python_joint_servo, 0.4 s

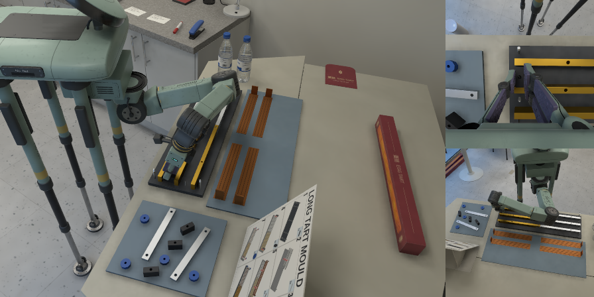R joints -7 104 68 114 48 100 78, 390 -303 62, -33 9 -94, 26 97 0, 15. Torso joints 605. Base. Camera 509 -1084 933, 5 72 -69, 100 -1 5
arm.servo_j([-0.119, 1.812, 1.190, 1.995, 0.839, 1.746, 1.362])
arm.gripper.move(0.015)
torso.move(0.605)
base.move(0.000, 0.000, 0.000)

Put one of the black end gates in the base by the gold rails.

arm.servo_j([-0.121, 1.802, 1.201, 2.006, 0.851, 1.736, 1.362])
arm.gripper.move(0.000)
